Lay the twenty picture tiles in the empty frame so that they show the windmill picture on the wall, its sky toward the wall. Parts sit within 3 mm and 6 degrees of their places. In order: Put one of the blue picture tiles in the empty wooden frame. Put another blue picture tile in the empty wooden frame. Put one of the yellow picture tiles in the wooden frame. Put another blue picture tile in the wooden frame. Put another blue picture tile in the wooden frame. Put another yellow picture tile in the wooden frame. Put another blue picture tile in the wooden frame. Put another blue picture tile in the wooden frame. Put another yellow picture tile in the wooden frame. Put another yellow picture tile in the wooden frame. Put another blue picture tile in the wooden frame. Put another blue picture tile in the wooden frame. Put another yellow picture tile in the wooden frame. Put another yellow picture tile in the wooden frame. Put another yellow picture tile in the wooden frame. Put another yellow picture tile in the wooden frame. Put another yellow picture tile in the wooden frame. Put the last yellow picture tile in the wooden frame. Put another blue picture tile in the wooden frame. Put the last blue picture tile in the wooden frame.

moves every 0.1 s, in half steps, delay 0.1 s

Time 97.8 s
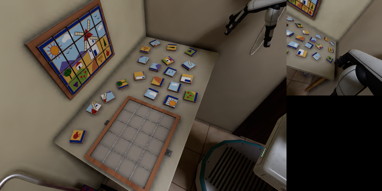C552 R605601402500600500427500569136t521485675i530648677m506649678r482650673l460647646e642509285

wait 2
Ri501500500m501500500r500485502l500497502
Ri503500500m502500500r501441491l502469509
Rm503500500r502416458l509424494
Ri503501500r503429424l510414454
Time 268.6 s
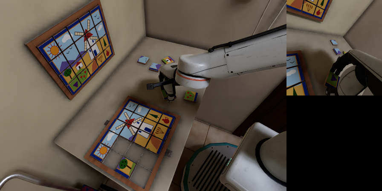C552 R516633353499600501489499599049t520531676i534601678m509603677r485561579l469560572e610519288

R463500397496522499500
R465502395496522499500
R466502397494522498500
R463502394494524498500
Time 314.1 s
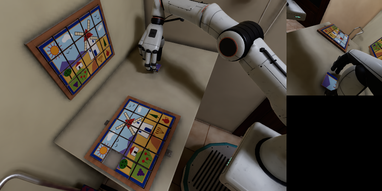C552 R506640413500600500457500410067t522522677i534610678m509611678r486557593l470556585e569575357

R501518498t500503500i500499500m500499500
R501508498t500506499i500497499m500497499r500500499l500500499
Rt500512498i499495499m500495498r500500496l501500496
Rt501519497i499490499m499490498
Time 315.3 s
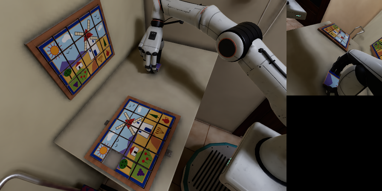C552 R506641413500600500457500410049t521533676i533603678m509603677r486558583l470558575e569576357

R497466487
R494472476r500502498l500501498
R488476459
R481478438
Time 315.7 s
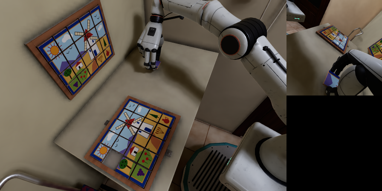C552 R505636411500600500457500410049t521532676i533603678m509603677r486559580l469559573e569572356

R477484421
R472492409500502500500
R467496402
R468496401
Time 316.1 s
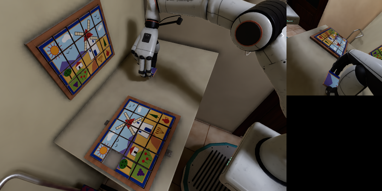C552 R498633392501600500457500410049t521532676i533603678m509603677r486560579l469560572e569556345

R468498398
R469496399499502502500
R468496401
R466496399
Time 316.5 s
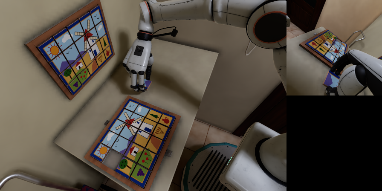C552 R491633373501600500456501410049t521532676i533603678m509603677r486560579l469560572e569545332

R468498401499502502500
R470496402
R468496401
R466496399
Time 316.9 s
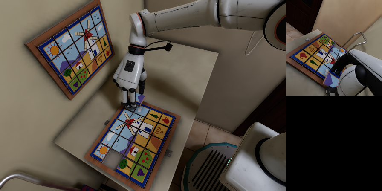C552 R482633349501600501455501411049t521532676i533603678m509603677r486560579l469560572e569538321

R468498401499502502500
R470496402
R468496401
R466496399
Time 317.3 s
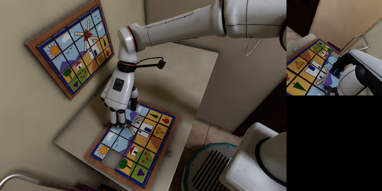C552 R474633327501600501454501411049t521532676i533603678m509603677r486560579l469560572e569535312

R468498401497502503500
R470498402
R470496402
R467496402
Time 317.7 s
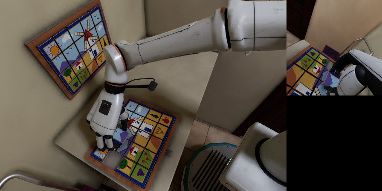C552 R466633305501600500453501412049t521532676i533603678m509603677r486560579l469560572e567533304

R471502413500502503500
R478508430
R486508452
R491506470
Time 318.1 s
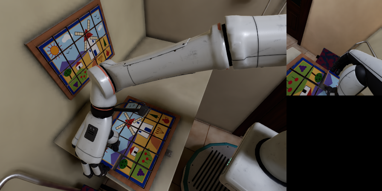C552 R460635287501600501452501412049t521532676i533603678m509603677r486560579l469560572e565534298

R497502487
R501500498
hold
R502498501499500502500
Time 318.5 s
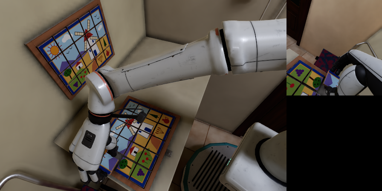C552 R459636285500600500452501412049t521532676i533603678m509603677r486560579l469560572e564534297

hold
hold
R503506503500498500500
R503514503498498499500t501512498i500493499m500494499
R503516500t500504500i500498500m500498500
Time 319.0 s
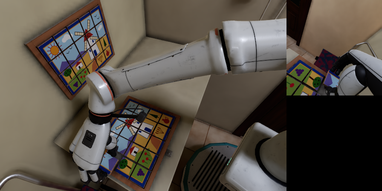C552 R459636285500600500453500412049t521532676i533603678m509603677r486560579l469560572e563534297

R503512500t500499500i500501500m500501500
Rt500499500i500502500
Rt500499500i500502500m500502500
Rt500498500i500503500m500503500
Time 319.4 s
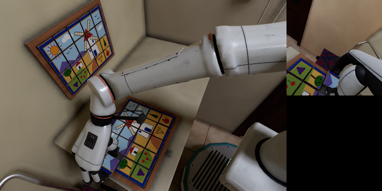C552 R459640285501600499453500412053t521530677i534604678m509605678r486560579l469560572e562536297

R501498498503498500500t500497500i500502500r500499502l500499502
R501494498508498496500t500497500m500501500r500496505l501496504
R501492496514500493500r500498509l500498506
R503492500516500493500r500499506l502497506
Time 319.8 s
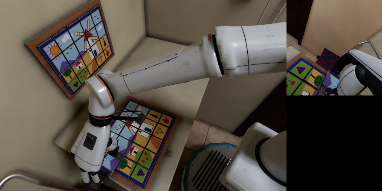C552 R459639285502600502454503411058t521528677i534607678m509607678r486558582l469558574e562536297

R505492507515500494500r500500504l501499508
R510494513r500500503
R512496520r500500503l500500503
R512498520r500500503l500500501
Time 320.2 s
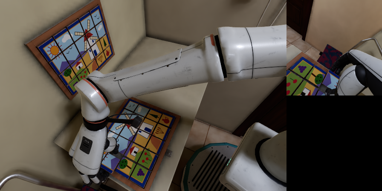C552 R460638286507599511454513412059t521527677i534607678m509607678r486557589l470555583e562535295

R510498513r500500503
hold
hold
Rr500500501l501500501
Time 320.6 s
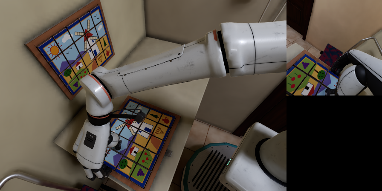C552 R461638289506599511454513412059t521527677i534607678m509607678r486557592l469555584e563535296

hold
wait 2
R503496503
hold
hold
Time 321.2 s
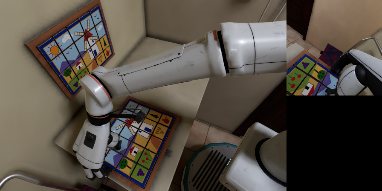C552 R461638290506599511454513412059t521527677i534607678m509607678r486557594l470555585e563535296

hold
R504490501493500502500t500494500i500505500m500505500
R506480505488500505500t500489500i500510500m500511500
R506476521485500508500t500484500i500515500m500515500
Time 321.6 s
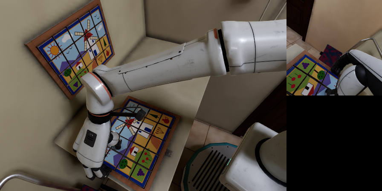C552 R461637290505600508454510412064t521524677i534610678m509610678r486557594l470555585e563535296

R508478535485500508500t500484500i500516500m500516500
R508474553489500504500
R509468567
R509462580
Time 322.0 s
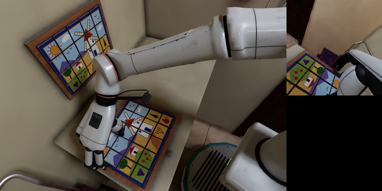C552 R462631298500600499454499411099t521507677i534627678m509627678r486557594l470555585e566534301

R510456589
R511456590
R511456590
R510456589503500500500
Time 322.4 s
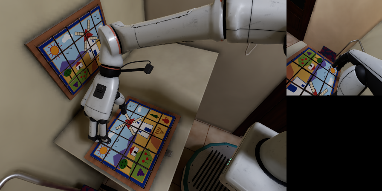C552 R464623315500600499454499411100t521506677i534628678m509628678r486557594l470555585e566535307

R510456589
R510462581
R509470567
R507476545
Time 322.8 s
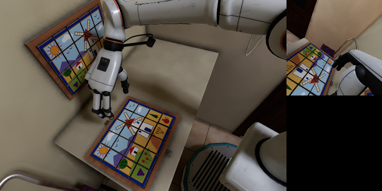C552 R467614335499600499454499411100t521506677i534628678m509628678r486557594l470555585e566537314

R505486525
R503492513
hold
hold
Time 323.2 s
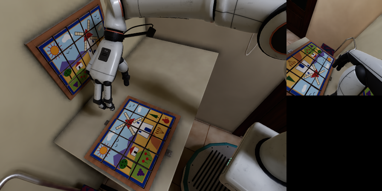C552 R467611341500600500454500411100t521506677i534628678m509628678r486557594l470555585e565539317

hold
hold
hold
hold
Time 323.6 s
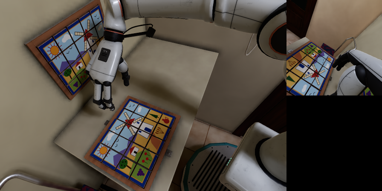C552 R467611341500600500454500411100t521506677i534628678m509628678r486557594l470555585e564539317

hold
hold
hold
hold
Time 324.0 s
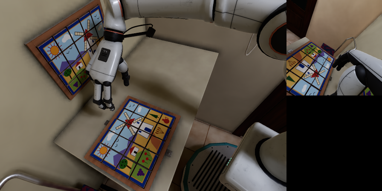C552 R467611341500600500454500411100t521506677i534628678m509628678r486557594l470555585e564539317

done
